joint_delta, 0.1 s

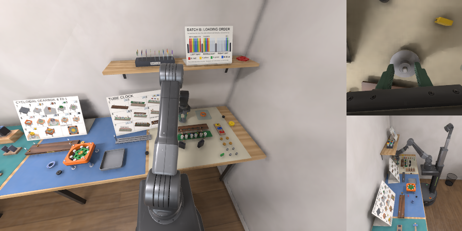R joints 13 58 68 0 54 -28, 630 -202 43, 0 0 -100, 25 -97 0, 42. Torso joints 495. Base. Head -9 41. Camera -84 -14 723, 74 -11 -66, -15 -99 0

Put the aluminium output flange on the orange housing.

R500505501500494500500 B500500500
